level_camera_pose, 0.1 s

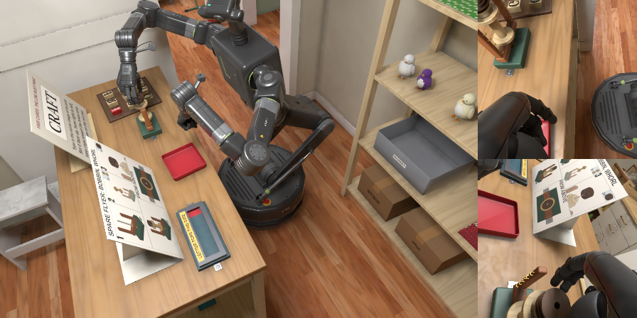R -481 857 1119, 0 100 0, -8 0 -100, 51, tips 15 14 125, 24 80 125, 6 80 126, -10 40 66, -21 39 60. L -217 903 971, 45 89 0, 74 -38 -55, 52, tips 15 -1 125, 15 -92 126, 6 -44 74, -10 -41 66, -21 -39 59. Base. Camera 1852, -6 75 66, 100 8 0
R380714530500600500492500400051t500500500i500500500m500500500r500500500l500500500 L446726493545589500574462445052t500500500i500500500m500500500r500500500l500500500 B500500500

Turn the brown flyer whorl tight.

R379715530501600501538500407051 L446726493545589500574462444052
